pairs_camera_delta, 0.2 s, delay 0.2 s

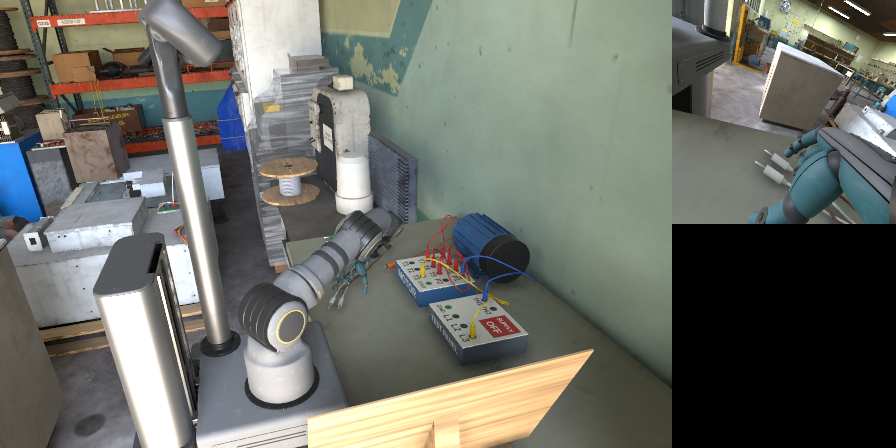R 41 186 1331, -3 100 5, -98 -4 21, 48, tips 12 -2 104, 13 81 104, 5 37 63. Base. Camera 764, -6 -91 -41

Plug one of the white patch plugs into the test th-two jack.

position x=+0 y=+5 z=+2 rotation rx=+0.1 ry=+0.0 rz=-0.1 grip=+1 thumb thumb_x=+0 thumb_y=+0 thumb_z=+0 index index_x=+0 index_y=+0 index_z=+0 middle middle_x=+0 middle_y=+0 middle_z=+0
